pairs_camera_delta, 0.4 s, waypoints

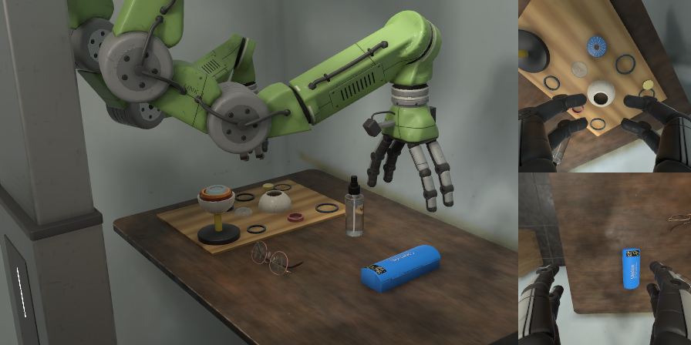R 253 28 1264, 5 94 33, -52 -25 81, 126, tips 18 -74 147, 18 74 147, -18 74 147, -18 -74 147. L -7 -37 1787, 16 94 30, 13 -32 94, 46, tips 18 31 131, 18 -31 131, -18 -31 131, -18 31 131. Base. Camera 679, -5 -94 -33

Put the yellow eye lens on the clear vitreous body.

R: position x=+0 y=+0 z=+0 | L: position x=+49 y=+46 z=+136 rotation rx=+0.0 ry=+2.8 rz=-3.6 thumb thumb_x=+0 thumb_y=-2 thumb_z=+0 index index_x=+0 index_y=+1 index_z=+0 middle middle_x=+0 middle_y=+1 middle_z=+0 ring ring_x=+0 ring_y=-2 ring_z=+0 | base forward=+0 left=+0 turn_left=+0.0
